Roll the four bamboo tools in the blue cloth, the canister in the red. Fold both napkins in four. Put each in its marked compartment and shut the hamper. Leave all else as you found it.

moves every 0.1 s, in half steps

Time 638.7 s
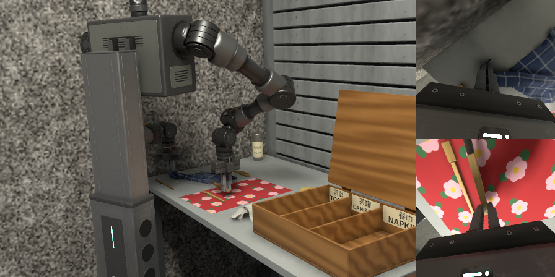C512 R511655709500600500588500547011e565557694 L450658794503599510596500472003e387599741

R514514476
R509510485
R505504491
hold
hold
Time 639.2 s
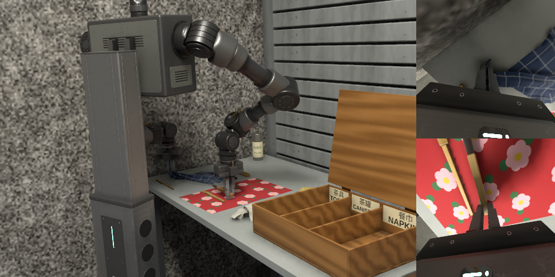C512 R513657705500600500588500548011e567558690 L450658794503599510596500472003e387599741

hold
R500504500
R500508500
R500512500e495502504
R498512501
R498510501
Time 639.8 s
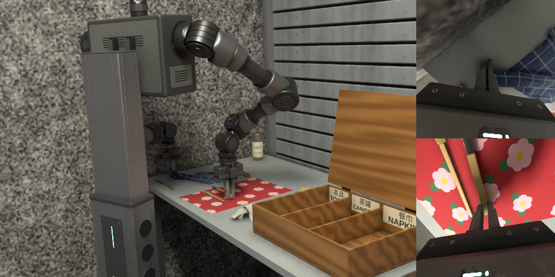C512 R513659705500600500588500548011e566558690 L450658794503599510596500472003e387599741

R500510500
hold
hold
hold
R500500500500500500511
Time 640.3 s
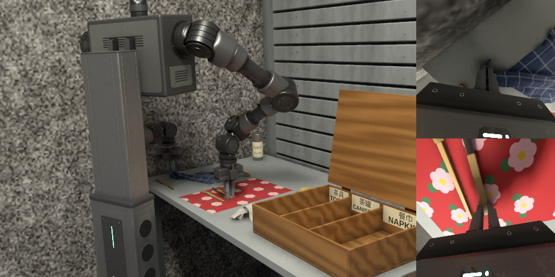C512 R513661705500600500588500548011e566559690 L450658794503599510596500472003e387599741

hold
hold
R500498500
hold
hold
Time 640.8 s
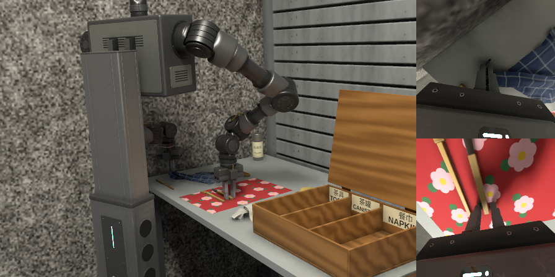C512 R513660705500600500588500548022e566559690 L450658794503599510596500472003e387599741

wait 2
L496498502500500500523
L495498502
L492496501
L492494501
L492490501
